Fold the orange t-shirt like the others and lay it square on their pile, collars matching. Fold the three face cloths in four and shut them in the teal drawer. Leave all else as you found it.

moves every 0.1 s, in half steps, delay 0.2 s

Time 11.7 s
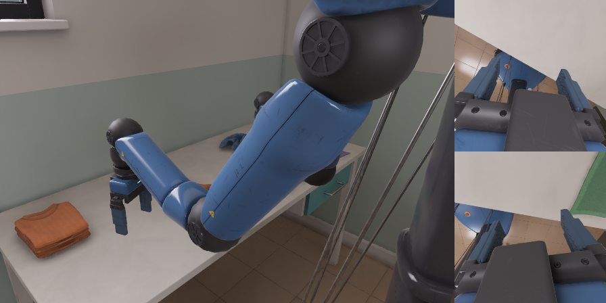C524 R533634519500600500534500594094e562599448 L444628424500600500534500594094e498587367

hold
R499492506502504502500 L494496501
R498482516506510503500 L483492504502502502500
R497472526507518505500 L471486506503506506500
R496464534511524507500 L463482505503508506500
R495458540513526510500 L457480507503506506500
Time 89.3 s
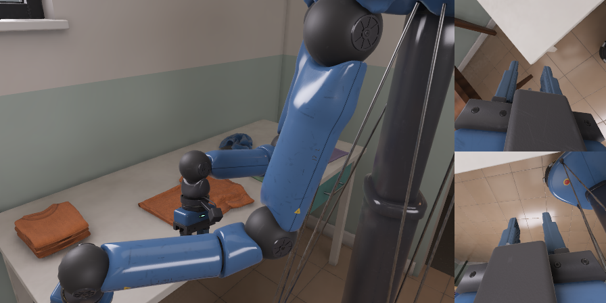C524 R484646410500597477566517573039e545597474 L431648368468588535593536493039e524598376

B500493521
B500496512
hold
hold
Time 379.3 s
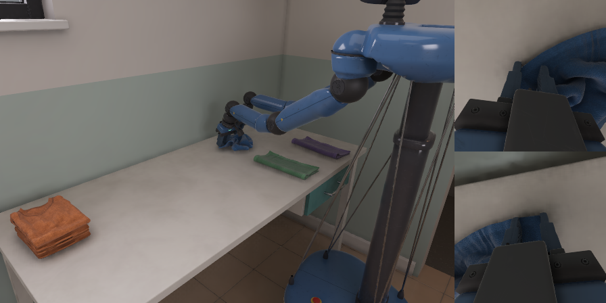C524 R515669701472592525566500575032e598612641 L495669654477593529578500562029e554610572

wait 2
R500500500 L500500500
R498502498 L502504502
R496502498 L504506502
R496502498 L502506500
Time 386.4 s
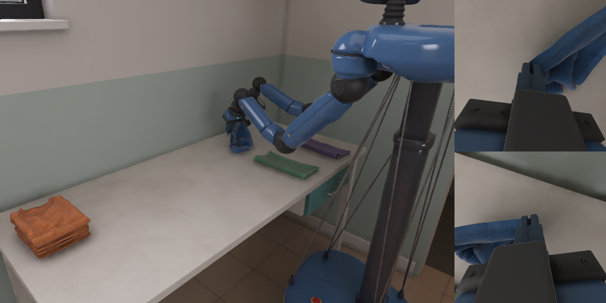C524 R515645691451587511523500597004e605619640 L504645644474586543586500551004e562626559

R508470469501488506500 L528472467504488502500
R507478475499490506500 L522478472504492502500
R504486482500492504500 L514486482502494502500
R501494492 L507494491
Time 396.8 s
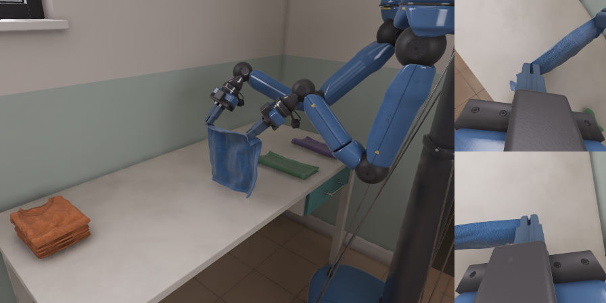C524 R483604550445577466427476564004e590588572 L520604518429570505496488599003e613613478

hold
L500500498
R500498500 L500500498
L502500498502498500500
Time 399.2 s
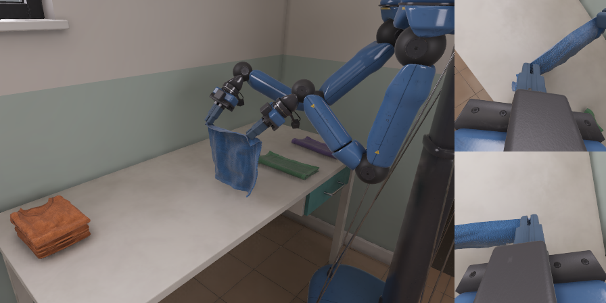C524 R483604550445577466427476564004e590588572 L520604517429570506496488599003e613613478

hold
hold
hold
hold
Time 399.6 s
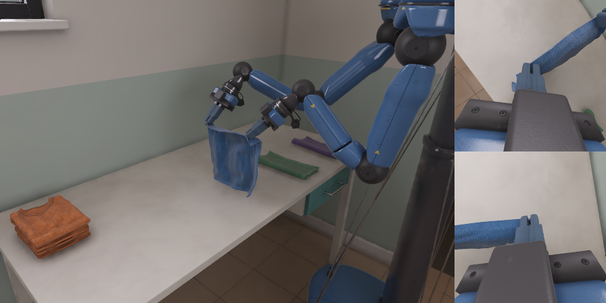C524 R483604550445577466427476564004e590588572 L520604517429570506496488599003e613613478

hold
hold
hold
hold
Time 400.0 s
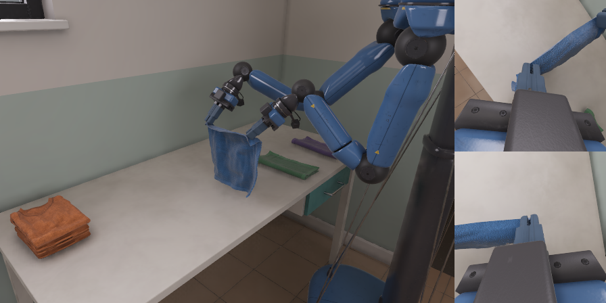C524 R483604550445577466427476564004e590588572 L520604517429570506496488599003e613613478

hold
R510508503 L509506505
R519518508500500498500 L517516510498500498500
R526528515499500496500 L524526517497500496500
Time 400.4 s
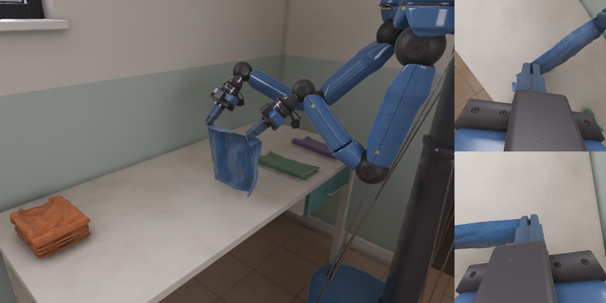C524 R483604550445577466427476564004e590588572 L520604517429570506496488599003e613613478

R532532518499500496500 L530530522497500494500
R536536521499500494500 L531534524497500494500
R533534524497500494500 L531534526497500494500
R531534526497500494500 L531534528497502494500
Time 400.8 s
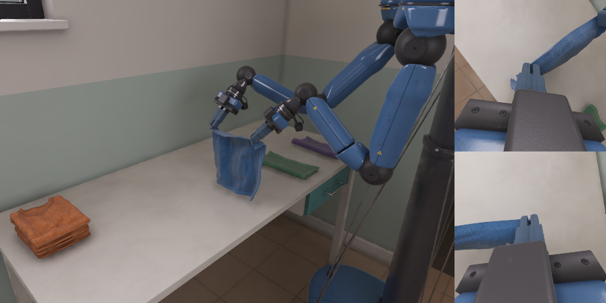C524 R489610553447578466427478564004e594593574 L525610521431572504496490599003e616614477

R531534526497500492500 L531532526497500492500
R533532528497500492500 L533532526497500492500
R533532528497498492500 L533534528497500494500
R531534530497498492500 L533534528497500494500
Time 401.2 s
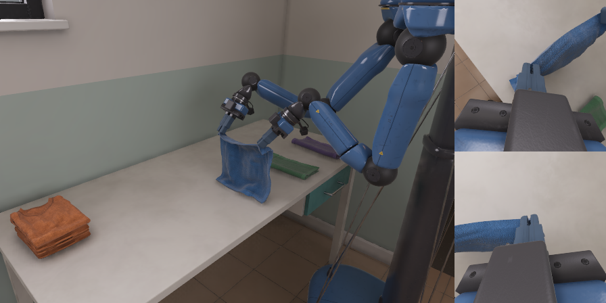C524 R496617558451579464426483565004e600597576 L532617527434576503496493600003e618614476

R531534528497500492500 L531534528497500492500
R531534528499500492500 L529534528497500492500
R529534528499500492500 L531534528497500494500
R529534528497500492500 L531534526497500494500
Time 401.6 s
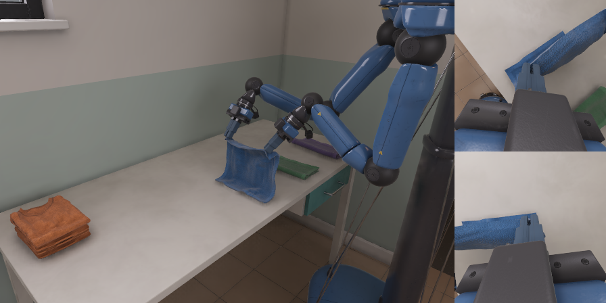C524 R503625565456581462425489565004e605600579 L539625533439579501495496600003e619614476

R529536526497500492500 L529536526499500492500
R529536528499500494500 L527536528499500492500
R529536528499500494500 L527536528497500494500
R527536528499500492500 L529536528497500494500
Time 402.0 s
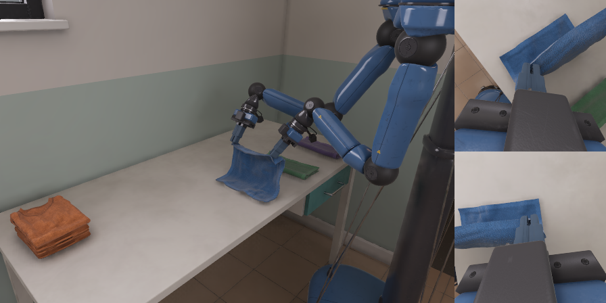C524 R509633571461583461425495565004e609603581 L546633539443582499495498600003e619614477

R525536525501500492500 L527534526499500494500
R522530521501500494500 L520528521501500494500
R514520514 L512520514500500496500
R507508505500500498500 L507510507
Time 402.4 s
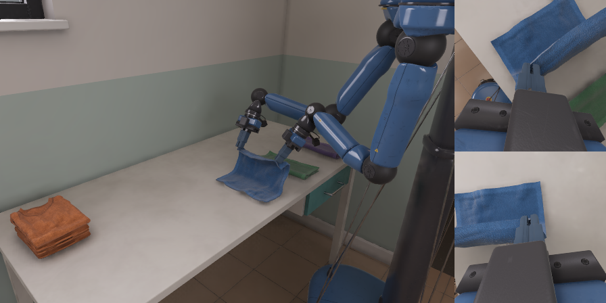C524 R516641577465585461425499566004e613604583 L552641545447585497495500600003e619614479

R502502500
hold
hold
R495502493 L495502493500500498500
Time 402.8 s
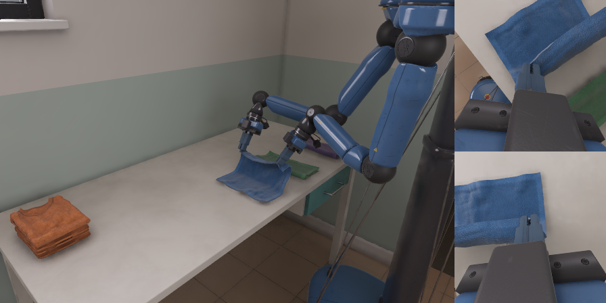C524 R518644579466586461425500566004e614605583 L554644547448586497495500600003e619614479

R488506486502500498500 L488506486500500496500
R482510480502500496500 L482512480500500496500
R479514475502500496500 L479516475499500496500
R479518475504500497500 L479518475499500496500
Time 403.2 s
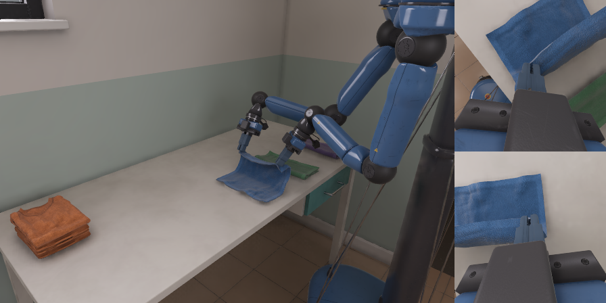C524 R516645577467586462425500566004e613604583 L553644546450586498495500600003e619614479

R479520475 L479520475500500496500
R479520477502500498500 L481522475500500496500
R481522477502500498500 L481522475500500496500
R483524478502500496500 L481524477
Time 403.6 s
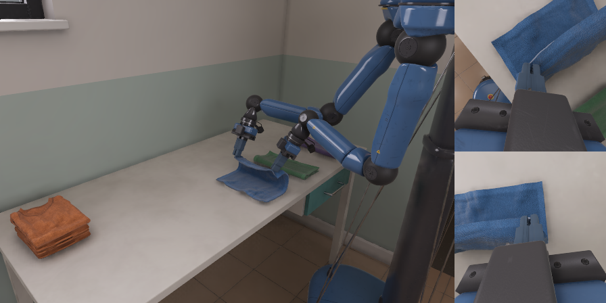C524 R511649572469588464425500566004e609602581 L548649540453588498495500600003e619614477

R483526478502500496500 L483526478500500496500
R481524477504500499500 L483524478500500496500
R483524478504500497500 L483524478499500496500
R482524480502500496500 L482526480499498494500
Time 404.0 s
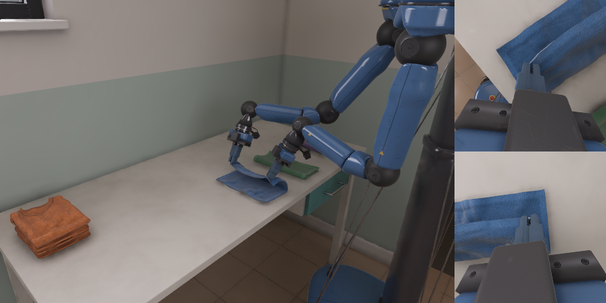C524 R507654567471589466425500566004e604599579 L543654535455589498495500600003e620614475

R484526480502500496500 L482526480501498494500
R482526480504500497500 L482526480500500496500
R482526480504500497500 L483526478500500496500
R483526478 L482526480500500496500
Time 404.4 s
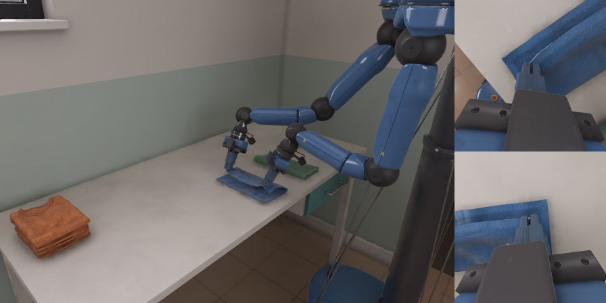C524 R503660562473591468425500566004e598595577 L539660530459591498495500600003e619614475

R482524480502500498500 L484526480499500496500
R486520484502500498500 L488520484
R491514489502500498500 L491512489500500498500
L497506494
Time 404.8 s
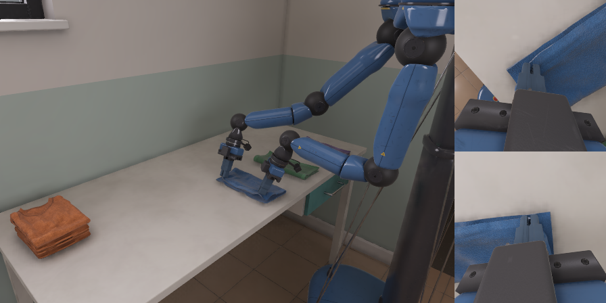C524 R499666558475592471425500566004e590589575 L535666526462592498495500600003e618614475

L500502498
hold
hold
R498502500 L496500498500514500500
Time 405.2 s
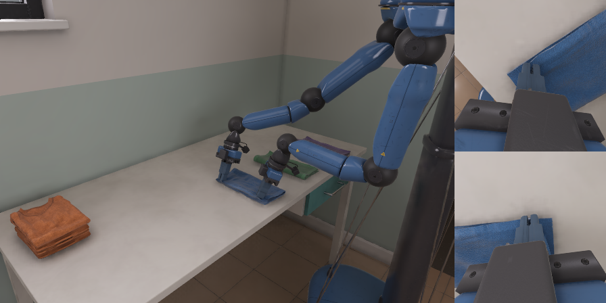C524 R497668556475593472425500566004e587585574 L534668524463593498495500600003e618614475

R496506498 L495502493500526500500
R496504498 L493504491500528500500
R498502498500500500510 L493502493500526500510
R498500500500500500508 L497500496500516502509
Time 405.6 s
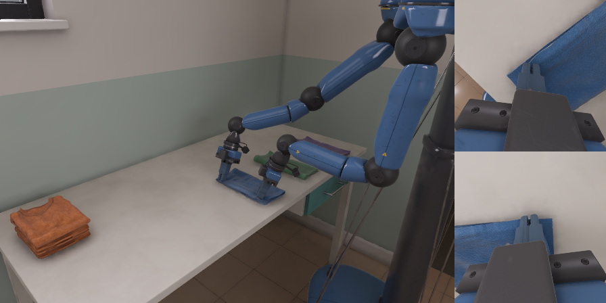C524 R497669556475593472425500566004e586584574 L533669524463593502505500600003e619614474

hold
L502500500500502500500
R502500500500500500508 L500500500500500500509
R498500502 L500500496
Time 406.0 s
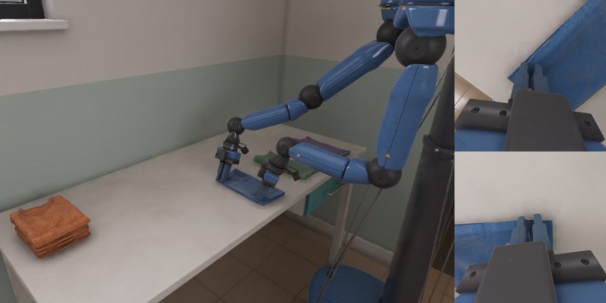C524 R496669556475593472425500566014e584583573 L532669523463593507517500598013e620614473

R495500505500500500518 L501500494500500500518
R493498507 L499500494
R493500505 L499498494
R493500505 L501498494
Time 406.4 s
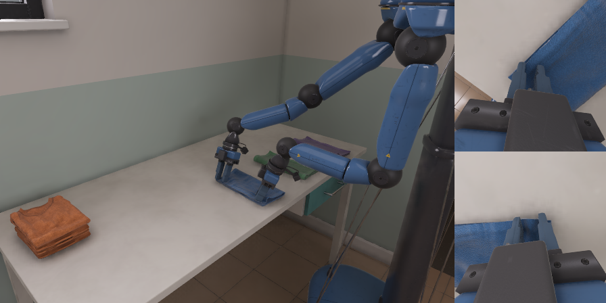C524 R496669556475593472425500566030e583582574 L533669522463593507518500598024e620614473

R496498503 L501500494
R498498502 L500500496
R498498502
hold
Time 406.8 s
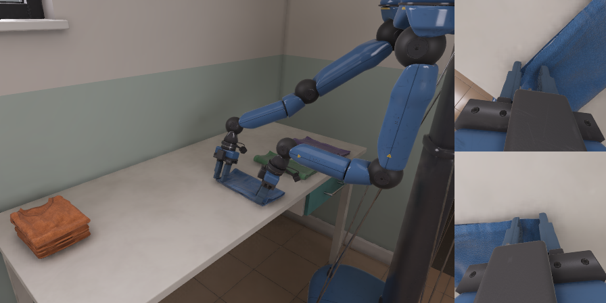C524 R495669558475593472425500566030e580577574 L532669521463593507518500598030e621614472

hold
hold
hold
hold
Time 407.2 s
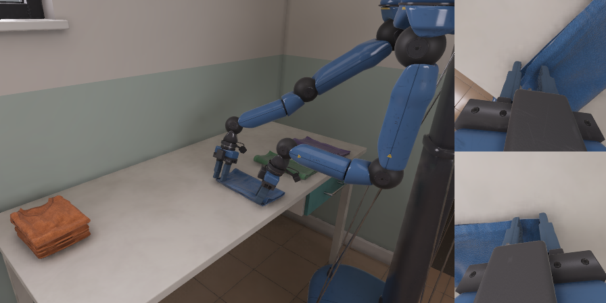C524 R494669558475593472425500566030e579576574 L532669520463593507518500598030e621614472

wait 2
R502492502 L502490502500504500500
R505482505 L504478502500508498500
R513470506502502498500 L508470503498510498500
R519464508 L509464505498514498500
R521464509502500498500 L509464505499518496500
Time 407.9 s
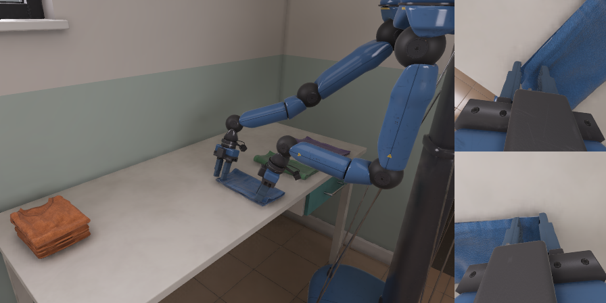C524 R495666558476593472425500566030e583581575 L533666521464593508522500598030e621614472

R521464509504500497500 L508464503499520494500
R523466509505500495500 L506466503499520494500
R525468509504500497500 L506468503497518494500
R521476507504500497500 L506476503499514496500
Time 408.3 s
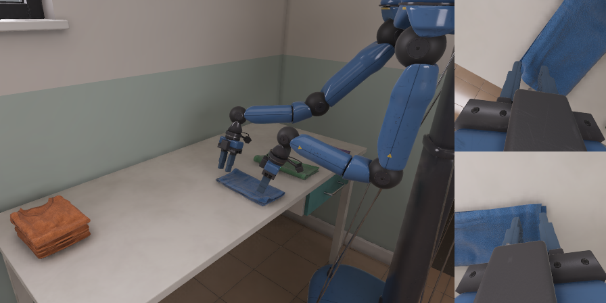C524 R500658560477594475425500566030e592590575 L535658522468594512535500594030e620614472

R514484504 L504484502498510498500
R508492501 L502492500
L500496502500502498500
R500500500
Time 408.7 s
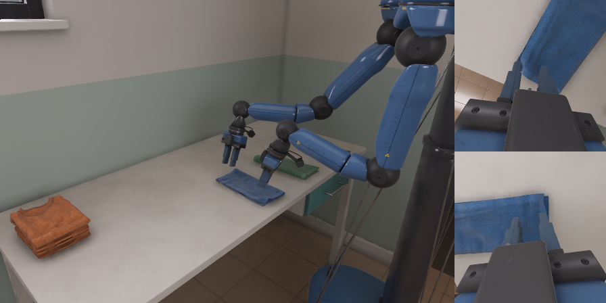C524 R504653562479595477425500566030e596594575 L536653522472595513544501590030e619614473

L500500500
hold
R500498500
hold
R498498500
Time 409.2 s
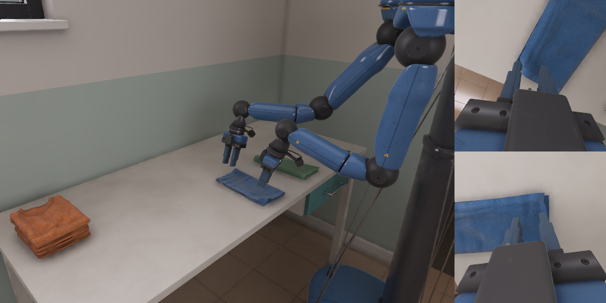C524 R504653562479595477425500566030e596594575 L536653522473595514544500590030e618614474

hold
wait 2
B499501499
B496505496
B492510491
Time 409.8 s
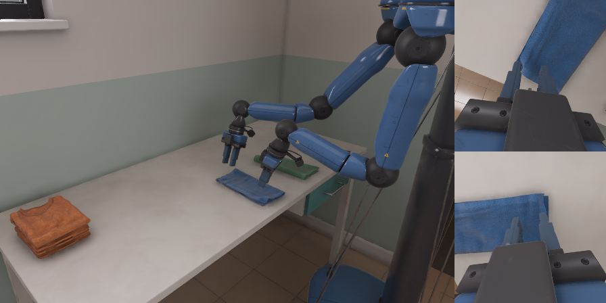C524 R504653562479595477425500566030e596594575 L536653522473595514544500590030e618614474

R502498498 B488516486
B484521482
B480526478
B478530475
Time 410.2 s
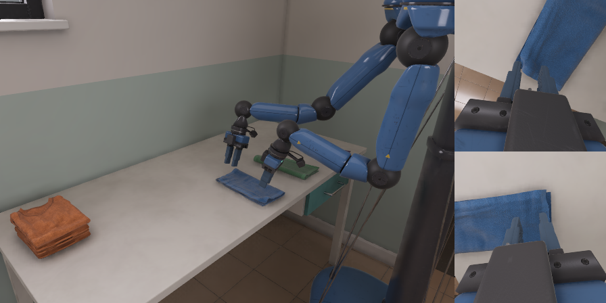C524 R507654562479595477427500568030e599594572 L538653521473595514547500588030e619614470

B476534472
B473537469
B471539467
B470541465
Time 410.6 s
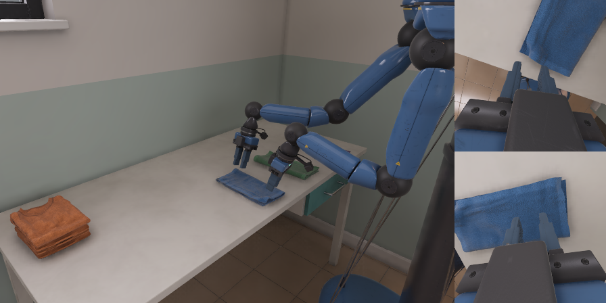C524 R516653557477595479432500574030e609594560 L544653515474595516553500585030e621614458

B470542464
B470542464
B470541465
B471540466
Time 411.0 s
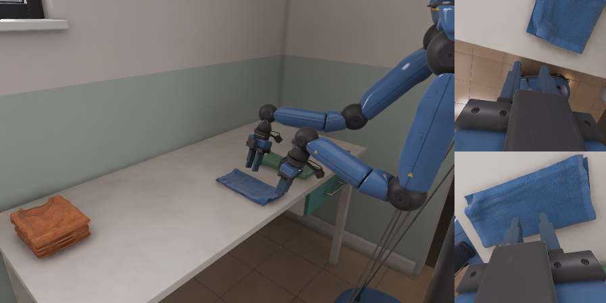C524 R529653551475595482441500580030e621594544 L552653505476595519562500578030e622614440

B472539468
B474536470
B476532472
B479528475
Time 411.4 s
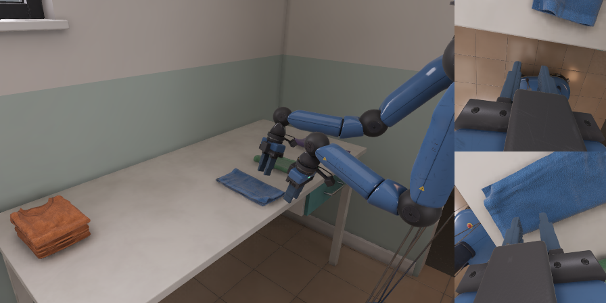C524 R540653543473595485450500586030e631594526 L558653495478595521570500571030e621614423

B482524480
B485520484
B489514488
B493509492
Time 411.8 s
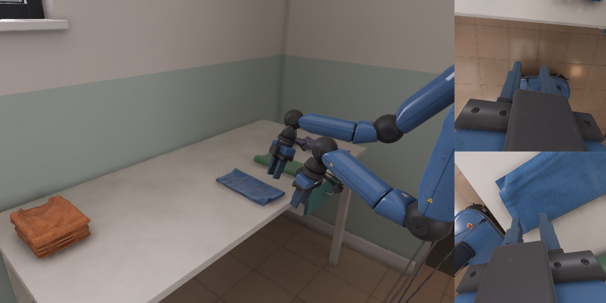C524 R548653536472595487456500590030e638594513 L562653488480595523575500566030e619614411

hold
hold
hold
hold
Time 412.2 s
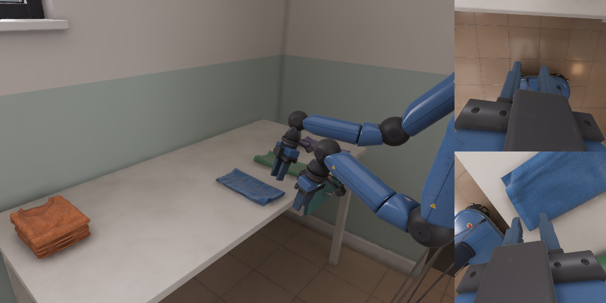C524 R550653534472595488459500591030e639594508 L563653485481595524577500564030e619614407

hold
hold
R519498510506498503500 L500494500498508502500
R537498525512496503500 L501488504495516505503
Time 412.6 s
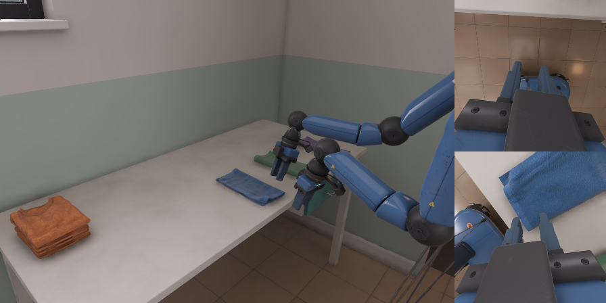C524 R550653535472595487459500591030e639594509 L563653486481595523577500564030e619614407

R556500537517494506500 L503482508495522507500
R569498545521494509503 L503478508493528507505
R575498546521494509500 L503476508491532509500
R573498545523494507500 L503478508491532509503
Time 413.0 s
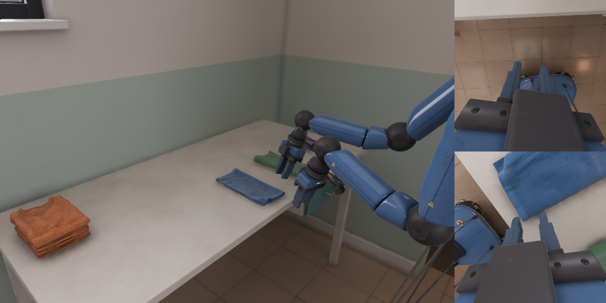C524 R557653539469595495456491589030e647599507 L563651486480595523583504555030e618614408

R571498543523492507500 L501480510491530509500
R569498543523492507500 L501480510493530509500
R569498543523494509500 L501480510493530509500
R571498541523494509500 L500480512491530509503
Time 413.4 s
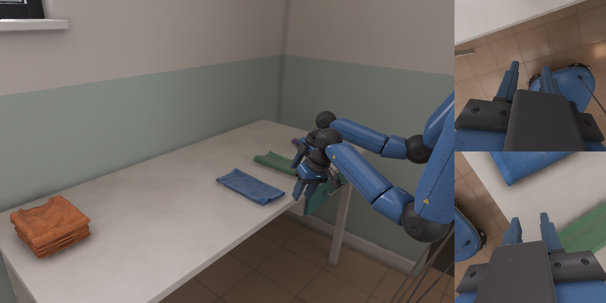C524 R574652549463593509453473584033e663608502 L564646488479595521593513533037e616614411

R572498539523492507500 L500482512491532509500
R570498539523492507503 L503484510493532509500
R568502537522496505500 L502484512493530507500
R568506535520500502500 L500484512491530505500
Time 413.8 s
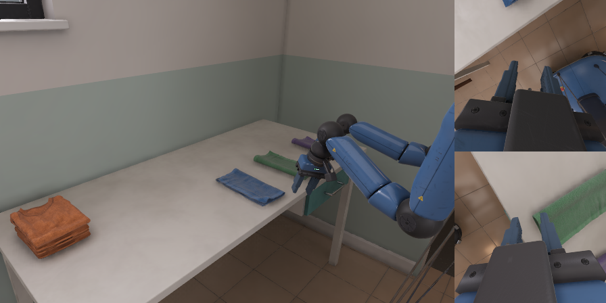C524 R590652558457587523450456575033e677612496 L564642491477595521597521508040e615613414

R570512535520500500500 L498486514491532505500
R570518533520500500500 L498486514491532505503
R570524533520500500500 L498486516491530505500
R569528531522500501500 L498486516491530505500
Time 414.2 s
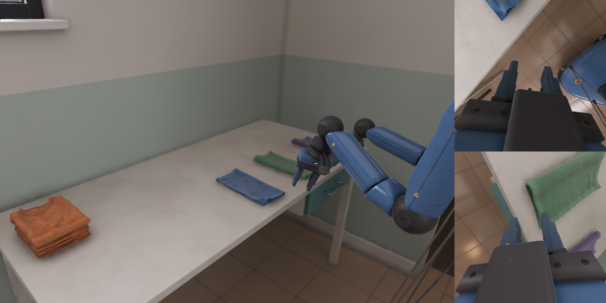C524 R606653566454582535450444565036e688614488 L564638494478595520595526483040e614613417

R569532529520500500500 L496488516491532505500
R569536529520500500503 L496488516491532505500
R567540529520502500500 L496488518491532505500
R565540526520502500500 L496488518493530505500
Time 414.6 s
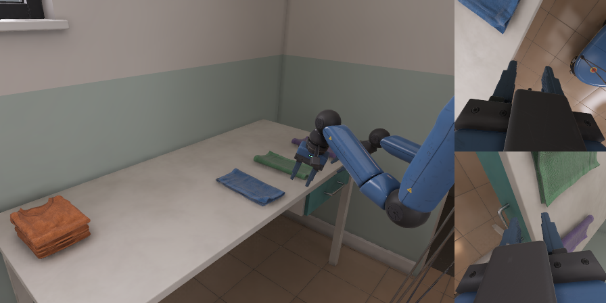C524 R621659573454575547450434556036e695614480 L564636497479596519587528459043e611611422

R552532521516500500500 L496492514494524503500
R537522513510500499500 L497494510496516503500
R517510506 L500498504498508502500
hold
